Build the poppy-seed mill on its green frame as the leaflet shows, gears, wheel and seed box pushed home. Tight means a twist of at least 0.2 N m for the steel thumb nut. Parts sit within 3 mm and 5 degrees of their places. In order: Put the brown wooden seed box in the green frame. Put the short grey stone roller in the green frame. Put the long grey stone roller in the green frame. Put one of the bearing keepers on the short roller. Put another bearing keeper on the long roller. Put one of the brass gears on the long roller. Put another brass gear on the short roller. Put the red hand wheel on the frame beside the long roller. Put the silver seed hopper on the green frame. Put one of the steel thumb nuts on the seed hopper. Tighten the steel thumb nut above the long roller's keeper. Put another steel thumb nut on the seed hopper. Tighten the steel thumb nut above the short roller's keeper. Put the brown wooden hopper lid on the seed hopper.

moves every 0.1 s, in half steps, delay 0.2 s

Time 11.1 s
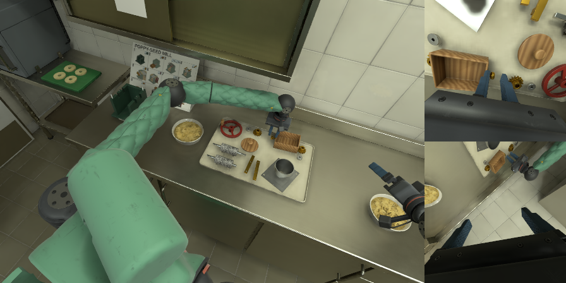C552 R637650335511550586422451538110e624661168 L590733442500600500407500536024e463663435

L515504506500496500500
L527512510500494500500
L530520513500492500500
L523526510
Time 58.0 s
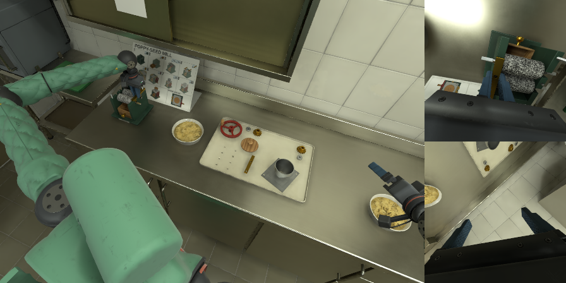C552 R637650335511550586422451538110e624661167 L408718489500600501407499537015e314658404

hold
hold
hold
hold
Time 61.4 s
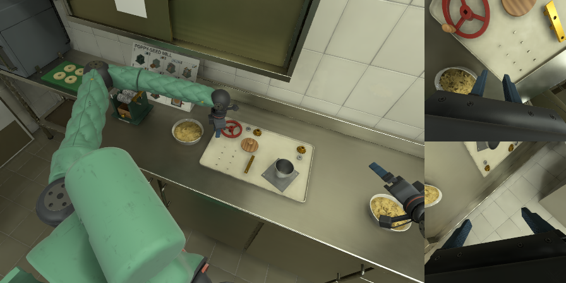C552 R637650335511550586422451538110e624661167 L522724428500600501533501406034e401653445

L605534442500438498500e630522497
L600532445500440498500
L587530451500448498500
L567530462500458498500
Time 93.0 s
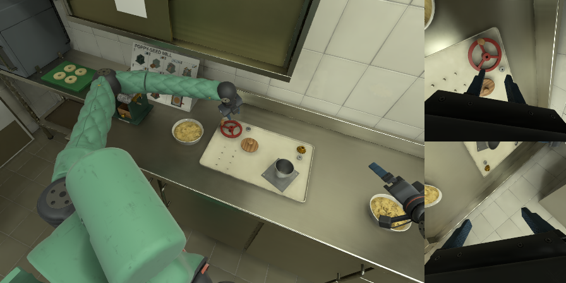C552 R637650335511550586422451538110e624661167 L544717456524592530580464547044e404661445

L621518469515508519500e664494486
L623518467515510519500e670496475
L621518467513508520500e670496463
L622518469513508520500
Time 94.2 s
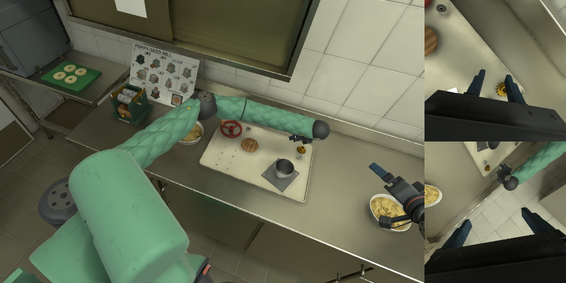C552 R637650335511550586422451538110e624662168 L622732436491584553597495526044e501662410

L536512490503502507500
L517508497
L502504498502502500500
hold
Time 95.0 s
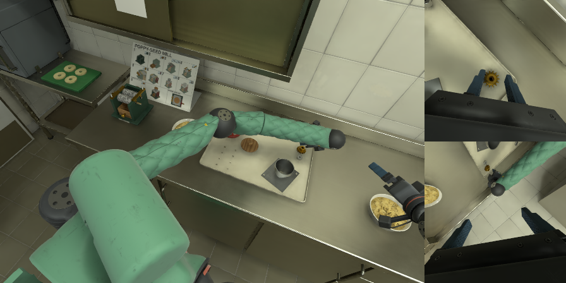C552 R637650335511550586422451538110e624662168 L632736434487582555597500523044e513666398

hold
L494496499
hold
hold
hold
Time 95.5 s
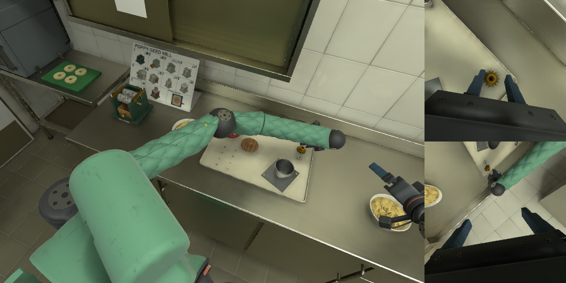C552 R637650335511550586422451538110e624662168 L632736434487582555597500523044e513666398

L496498499500510500500
L496502499500524500500
L495508503500544500500
L496514501500558500500
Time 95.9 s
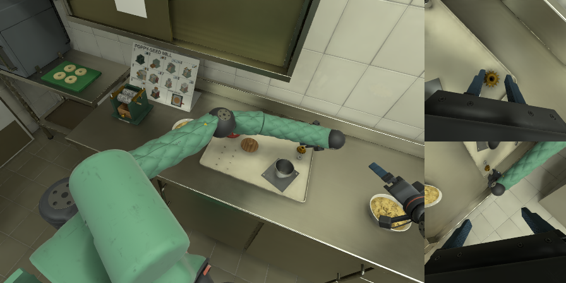C552 R637650335511550586422451538110e624662168 L632736434490582556598500518044e510665401

L496518501500564498500
L498522500500560498500
L498526498500542500500
L498528498500524500500
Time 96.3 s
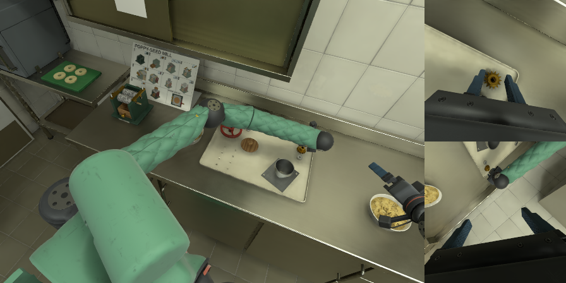C552 R637650335511550586422451538110e624662168 L631739434511582556598500482044e501664410

L498522498
L496514499500504500460
L496506497500502500460
L496502499500500500460
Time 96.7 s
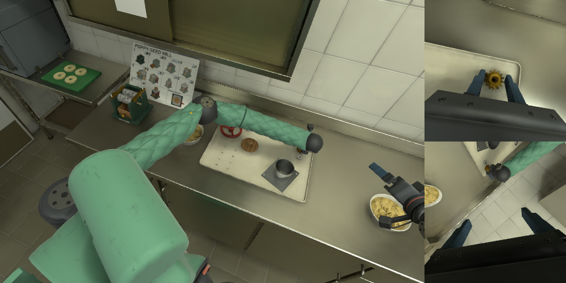C552 R637650335511550586422451538110e624662168 L632746434522582553592500461044e496667414

L496500499498500500475
hold
hold
hold
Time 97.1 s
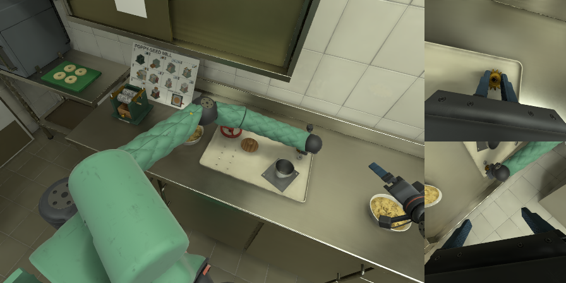C552 R637650335511550586422451538110e624662168 L631747434522582552592500461024e496667415

L498500500500498498500
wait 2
L498492500
L494482499e511496492
L481466503498498498500
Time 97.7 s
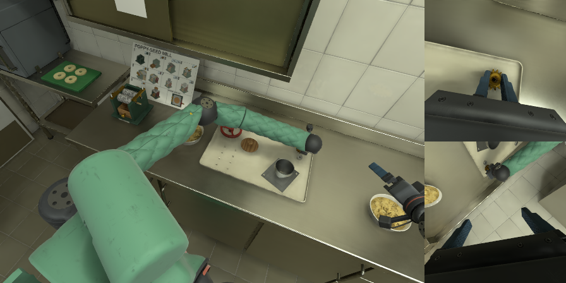C552 R637650335511550586422451538110e624662168 L631747434522582553592500461024e496667414

L460456508497498493500
L428454519494494489500
L402458527490490484500
L385462532487488482500
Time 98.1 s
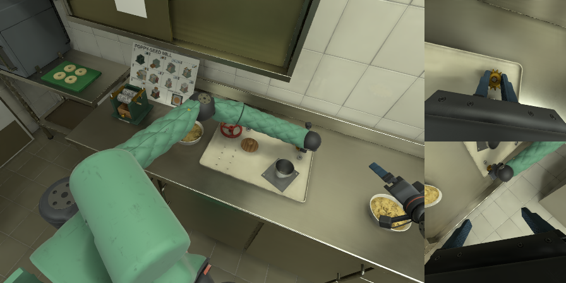C552 R637650335511550586422451538110e624662168 L626741435524582552593496463024e487662422

L379466533487488482500e376496563
L377466535485488481500e372496554
L375466535485488479500e364500549
L375468535485488481500e362510541
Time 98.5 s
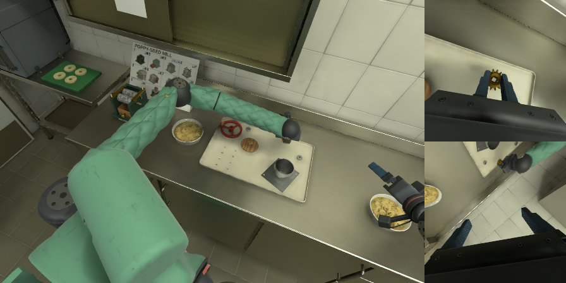C552 R637650335511550586422451538110e624661168 L602733442531583547594481471024e458659436

L373468534485488481500e361512532
L375468535485488481500e361506522
L373470536483488481500e360510516
L375470535482488483500e361512508
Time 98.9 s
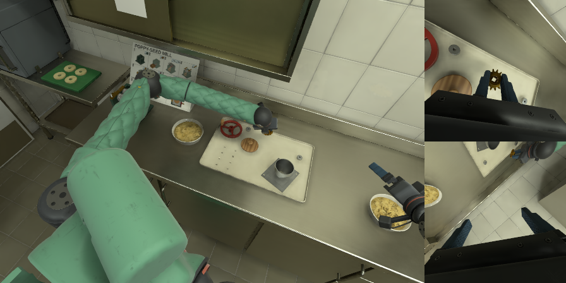C552 R637650335511550586422451538110e624661167 L576727450539583540592465483024e427659444

L371470536482488483500e358510499
L373472534482488483500e362516490
L371472536481488483500e363516482
L371474534481488483500e366510474
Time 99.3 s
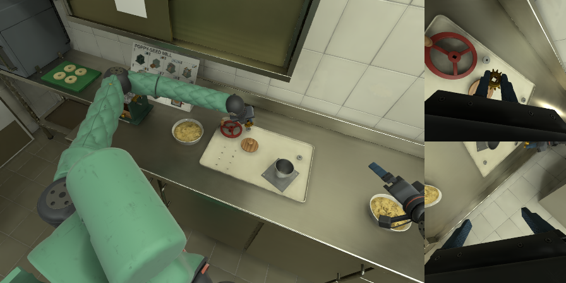C552 R637650335511550586422451538110e624662167 L550722457547582534588452496024e395661444

L375478535481488483500e371506469
Re508498511 L373476536480488485500e375506462
L371474536480490485500e376510454
L371474534480490485500e383506449
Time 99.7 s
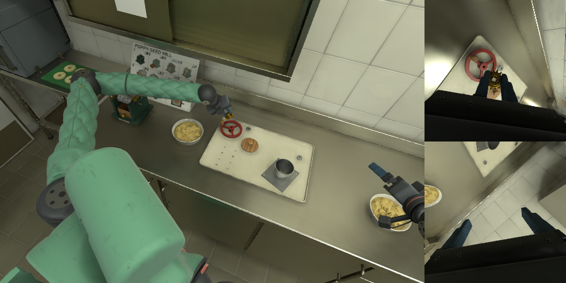C552 R637650335511550586422451538110e624663168 L524717465554580527581442511024e365662437

Re507500509 L373482532480488485500e393508446
L371480536478488486500e398502443
L383480532480490489500e417502448
L428484521489494492500
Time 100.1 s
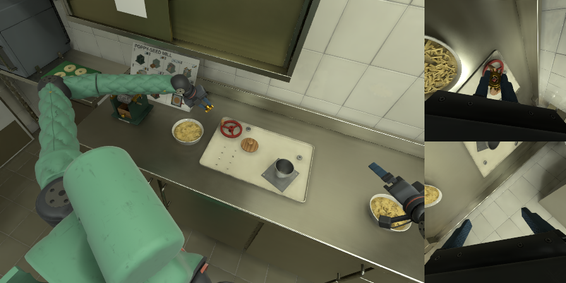C552 R637650335511550586422451538110e624662167 L497713472560577520573436526024e339663425

L472494508
hold
hold
hold
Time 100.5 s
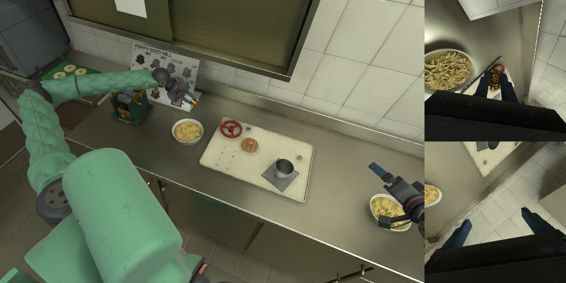C552 R637650335511550586422451538110e624662168 L484711476563576517569435533024e332663420

hold
L496494497
L498494498
hold
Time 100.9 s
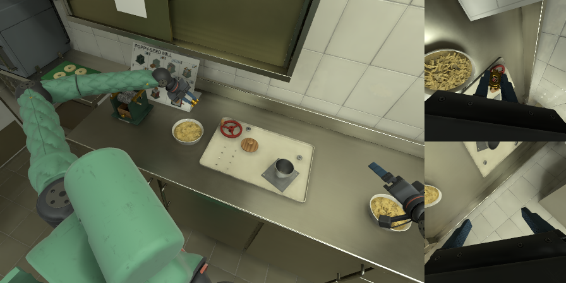C552 R637650335511550586422451538110e624662167 L484711476563576517569436533024e332663420

hold
hold
hold
L445490511489496494500
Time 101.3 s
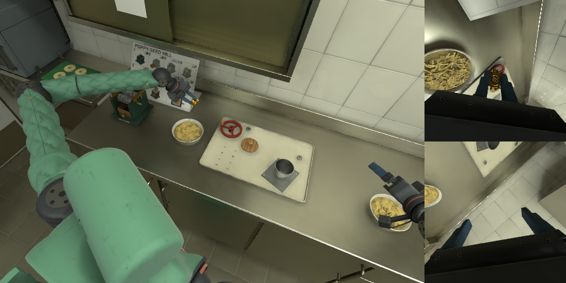C552 R637650335511550586422451538110e624662167 L485711476563576517569436533024e332663420

L394484528482492489500
L369482534478490486500
L367482535476490486500
L375484535478490488500
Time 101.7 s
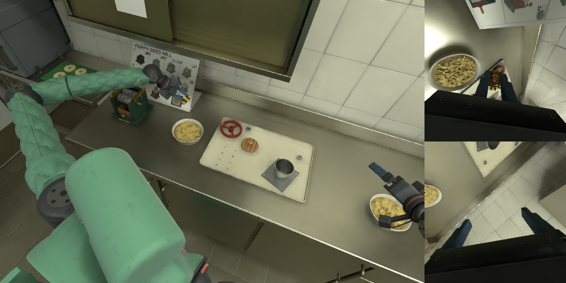C552 R637650335511550586422451538110e624662167 L467708481567574512563436544024e321663411

L373486536477490490500
L373484534475490490500
L371484534475492490500
L371484534475492490500
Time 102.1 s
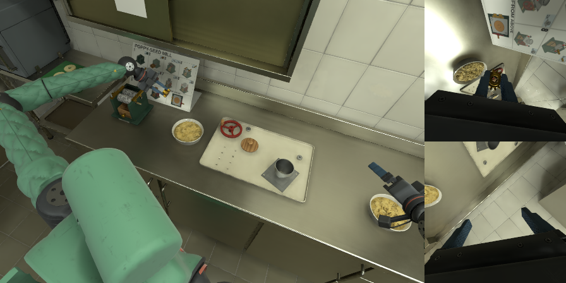C552 R637650335511550586422451538110e624662168 L441706489572569504554440559024e309663400

L373488532475492490500
L375488533475492490500
L373488532475492492500
L375490533475492494500
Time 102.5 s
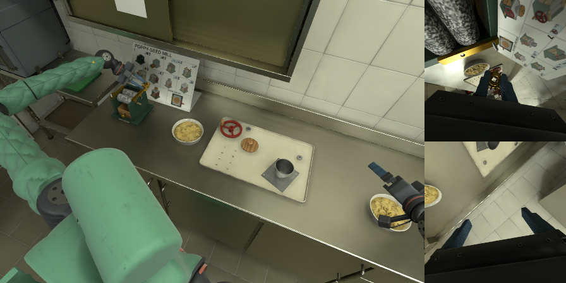C552 R636650335511550586422451538110e624662168 L413703496577564496546448572024e303662392

L379490531477492494500
L381494532477494494500
L386500530477494494500
L405514525479496495500e515502523
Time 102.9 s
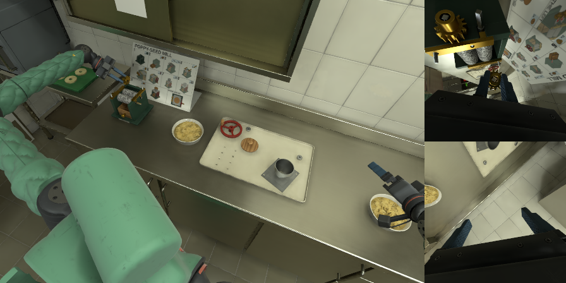C552 R636650335511550586422451538110e624662168 L386702504580558489540461583024e302662390

L420528519482496497500
L447538512488498498500
L469548505492498499500
L488544500
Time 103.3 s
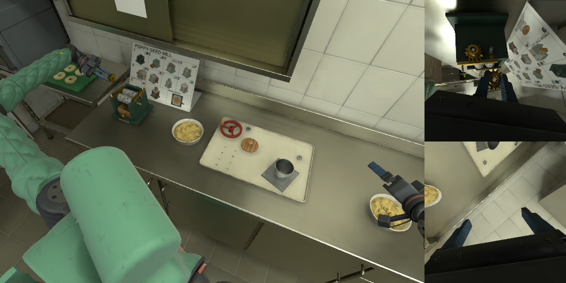C552 R636650335511550586422451538110e624661167 L369708509583554484536471588024e304663393

L498536498
L505520497
L505508495
L503500496
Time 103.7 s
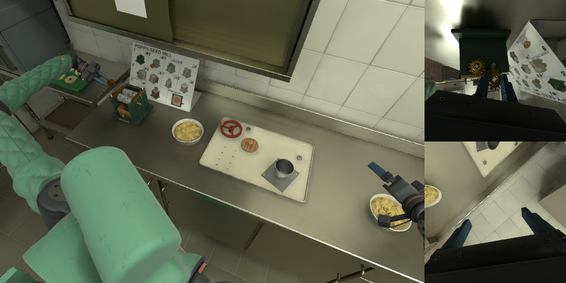C552 R636650335511550586422451538110e624661167 L367716509583554484536472589024e305664395

hold
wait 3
L503496496
L505494497
hold
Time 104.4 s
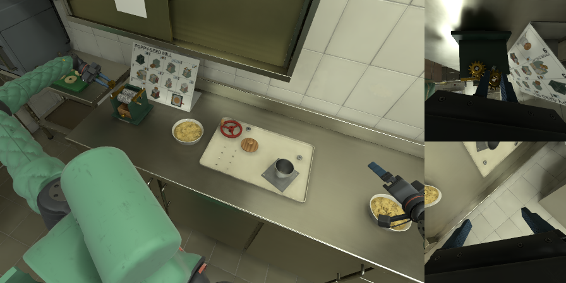C552 R636650335511550586422451538110e624661167 L368717509583554484536472589024e305665395

L503494496
hold
hold
L500506498491500505500
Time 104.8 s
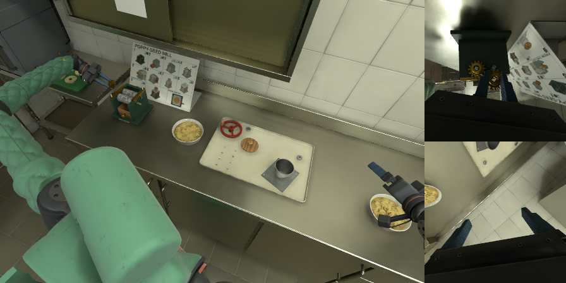C552 R636650335511550586422451538110e624661167 L368717509583554484536472589024e305665395

L502518498485500508500
L508530501480500511500
L508534501480500511500e530506537
L509524497487500506500e524506528
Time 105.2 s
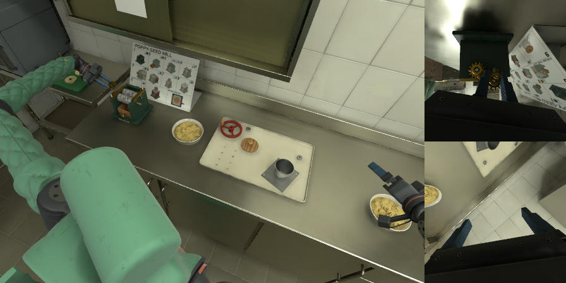C552 R636650335511550586422451538110e624661167 L369720509581556480537480591024e308666398

L507506497e512502512
hold
hold
hold
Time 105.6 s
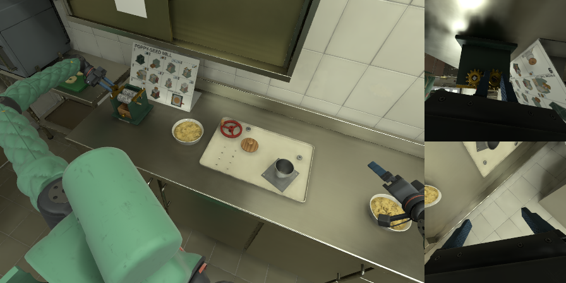C552 R636650335511550586422451538110e624662168 L370725510578557475537489592024e310666400

hold
L502496498
hold
L503496496
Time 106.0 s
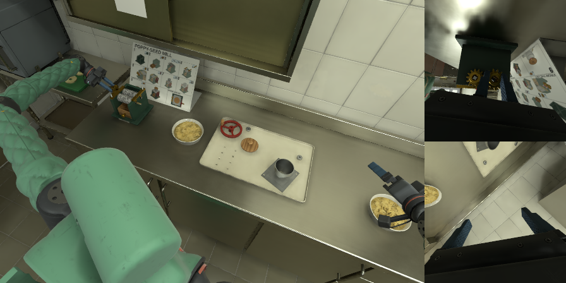C552 R636650335511550586422451538110e624661168 L370725510578557475537489592024e310666401

L507496495
L509494493
L511494494500500502500
L511496494504500501500
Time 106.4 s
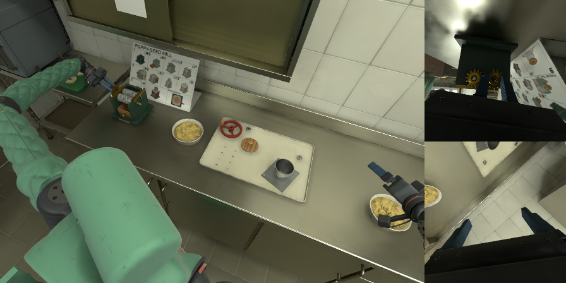C552 R636650335511550586422451538110e624661168 L371725509578557475537489592024e310666400

L511496494509500495500
L511496496515500494500
L511496496519500493500
L513496494517500495500
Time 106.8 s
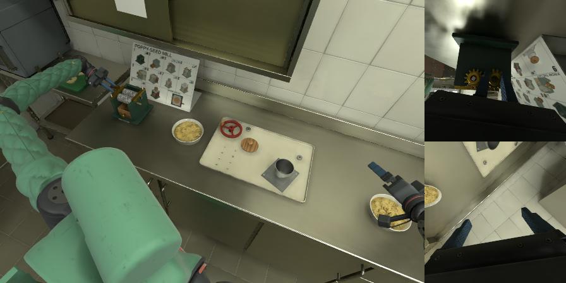C552 R636650335511550586422451538110e624661168 L373725509579557478537484592024e308666399

L511496494
L511496494502500498500
L511496494
L511496494
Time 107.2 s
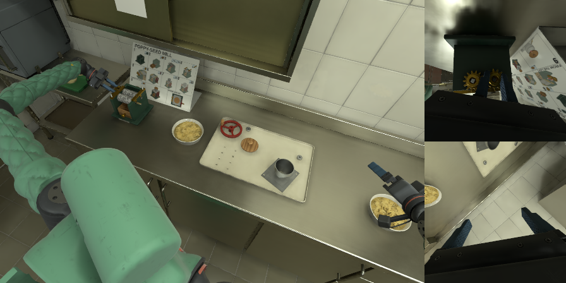C552 R636650335511550586422451538110e624661168 L375725508581556483537475590024e307666397

L511496494
L509496495
L505496497
hold
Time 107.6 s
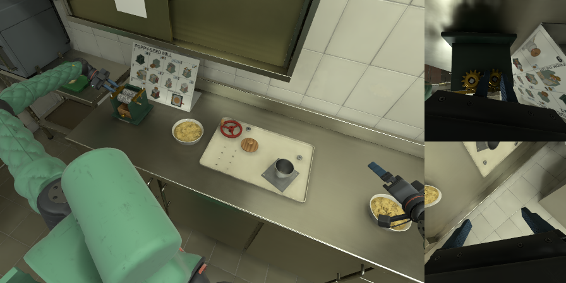C552 R636650335511550586422451538110e624661168 L377725507581556483536475590024e306666396

hold
R495504505498500500500 L503496496500500500514
R488512514494498497500 L500496498
R477522529487498494500 L494496501
R465530543481496493460 L481492503
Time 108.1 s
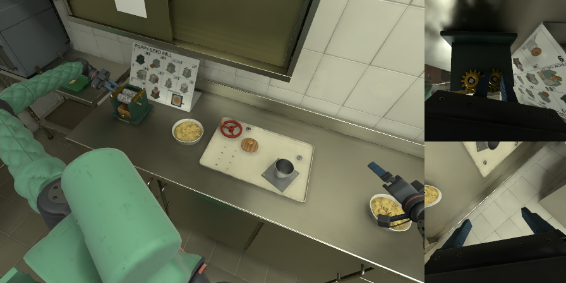C552 R635651336511551585421452539110e625661170 L378725507581556483537475590024e307666396

R452542561475494490460 L462484510
R444552572471494489460 L449476516
R434558581467492489466 L450462508501500504500
R432560582465490488500 L467450493501502508500
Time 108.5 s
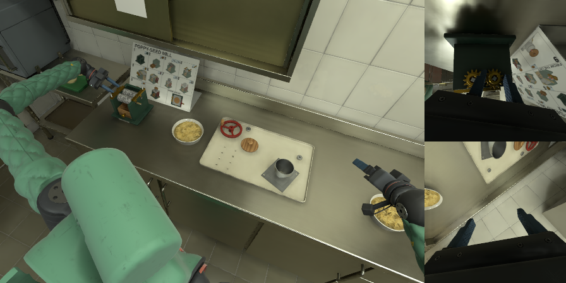C552 R627659347512563577417463542071e636657187 L372724509581556483536475590038e307666397

R434558581465490488500e553478662 L497442469500504512500
R435558579465490488500 L525444447501504518540
R432556582465488488500 L552444429500506522540
R430558582465488490500 L570450418500508524540
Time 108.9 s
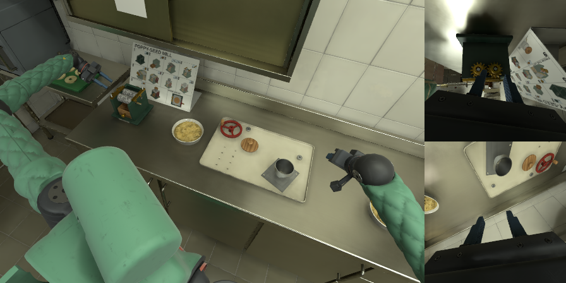C552 R613672366513579560412481544048e647653220 L368715507577561481540478589038e302663391

R432560584465488492500 L581456412500508524540
R432558584464486494500 L583458410500506524531
R432556580466486495500 L583460410500508524500
R435554579466486495500e475488666 L581462410500508526500
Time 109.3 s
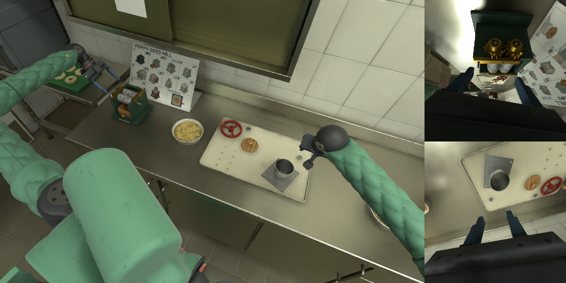C552 R599685385514591538407498538048e650650257 L382705489563574479547485587110e297661384

R432556580466486497500 L581462410500508526500
R432552582468486499500 L584466408500508524500
R432554580468486499500 L583472410500508524500
R434552581467486501500 L584472408500508526500
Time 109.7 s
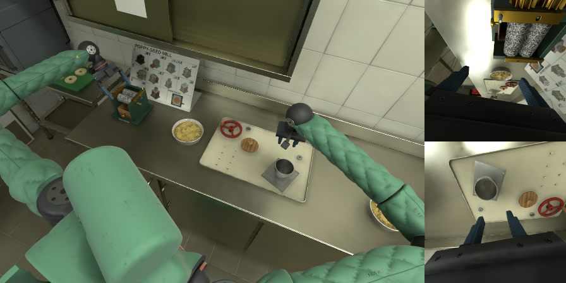C552 R584698403513598515404509527048e643649292 L400698471546585476554494584110e297659384

R432554580465484502500 L584472406500508526500
R432554580465484502500e451516587 L586476406500508526500e543496560
R430552582467484503500e404524641 L586478406498508526500e552496565
R432550582465486502500e392532643 L584480406498508526500e561496573
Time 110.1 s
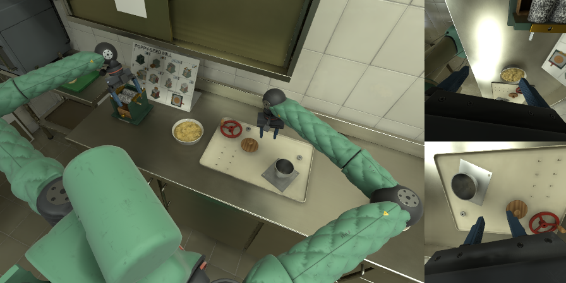C552 R570710421512599491402513513048e629652321 L417693452528593475558505581110e302659391

R428554584465486504500e376516640 L584484406500508526500e570492580
R434548583468486507500e372510625 L584488408500508526500
R435546579470486507500e364528618 L583488410500506526500
R438546573470488507500e355544610 L578492415498506524500
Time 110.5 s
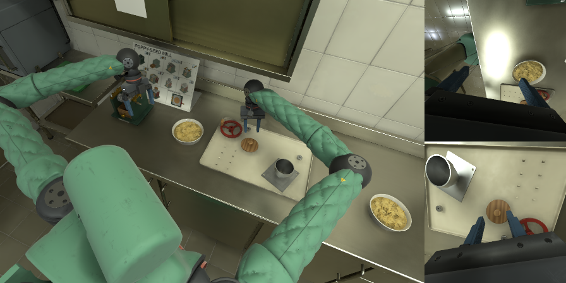C552 R555722440510594467401510499048e606655349 L435690432507596474561516578110e316656406

R445544566474488508500e353534598 L567494426499506520500
R455538555481490507500e364528577 L552494440499506516500
R470526538487494504500 L537494457500504510500
R481518519491496503500 L523496471499502506500
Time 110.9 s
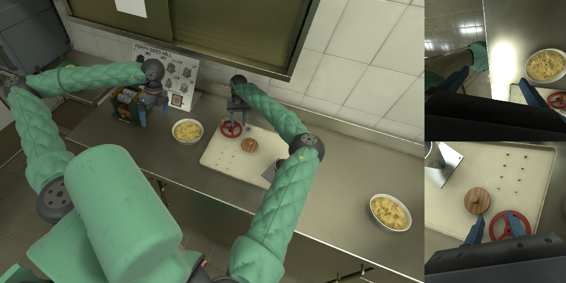C552 R542732456508585448401502488048e579660368 L450689416490596475560526575110e333654421

R493510507 L513494484499500504500
R500506500 L506496491
R502500498
hold
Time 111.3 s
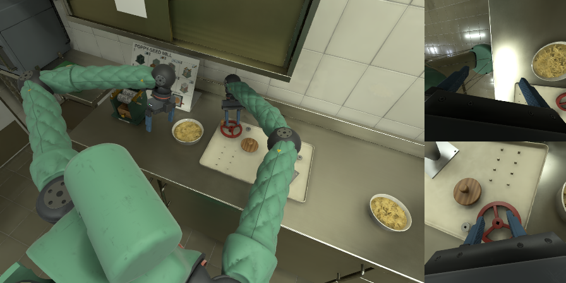C552 R538736460508582443401500486048e572664372 L454689411485596475560529575110e338653424

hold
hold
hold
hold
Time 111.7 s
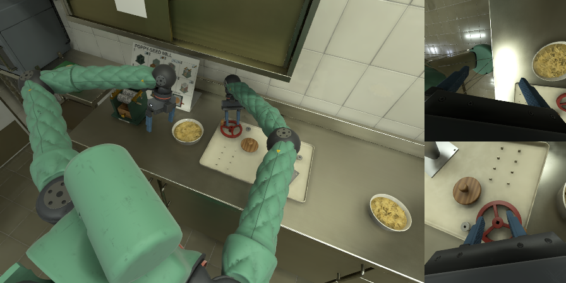C552 R538736461508582444401500486048e571664372 L454689411485596475560529575110e338653424

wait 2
R503498494
R505498493 L501498496
hold
L503498496
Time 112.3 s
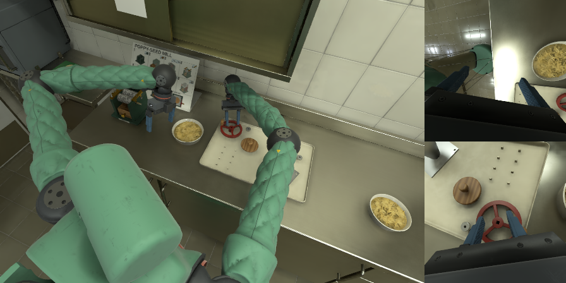C552 R539736460508582444401500486048e572664371 L454689411485596475560529575110e338653424

hold
hold
R499504496
R499514496498498500500
R499528496
